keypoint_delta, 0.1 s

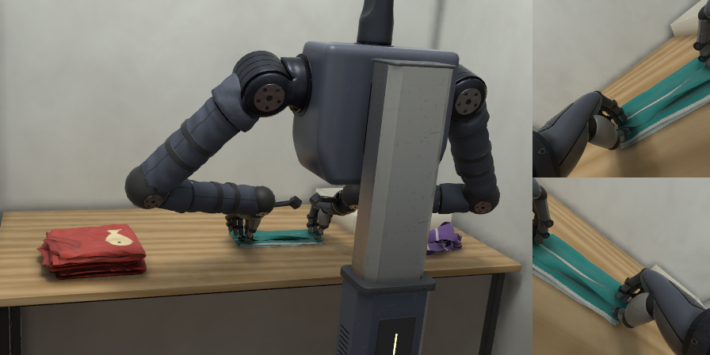R 181 581 1716, -16 95 26, -35 -30 89, 14, tips 15 32 124, 21 62 126, 4 62 125, -13 60 122, -28 62 110. L -10 582 1653, -6 94 33, 29 34 -89, 14, tips 15 -33 124, 21 -62 125, 4 -63 125, -12 -60 122, -28 -63 109. Base. Camera 610, 2 24 97, 100 -7 0

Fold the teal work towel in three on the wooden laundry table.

R498498506509504476502505493t499495500i500504500m501504500r500506500l501505499 L498497509506504477501505491t500505501i500497500m500499500r500495500l501495500 B500500500
